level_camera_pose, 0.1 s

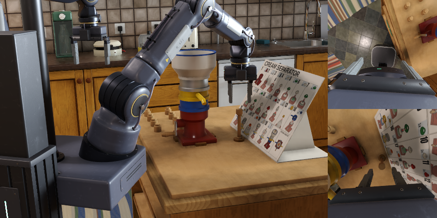R 259 376 1509, 0 100 -1, 100 0 -5, 54. L -263 221 1522, 0 100 0, 95 0 -30, 110. Base. Camera 1328, -1 26 97, 100 4 0
R565594627500600499600500495054 L434555631500600500595500470110 B500500500

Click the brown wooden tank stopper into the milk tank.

R565596627
